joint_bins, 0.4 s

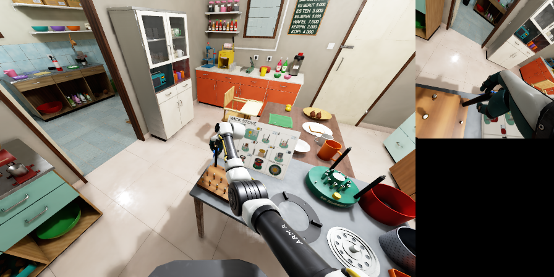R joints 52 -10 50 14 -71 -35, 670 -62 147, 0 0 -100, 76 65 0, 28, tips 15 25 124, 24 68 125, 6 68 126, -10 40 66, -21 39 60. Torso joints 413. Base. Head -1 39. Camera 82 -3 727, 77 -1 -64, -2 -100 0

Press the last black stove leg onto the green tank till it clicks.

127 129 110 132 147 121 36 128 134 128 128 122 128 128 120 128 128 128 128 128 128 128 128 128 128 128 128 128
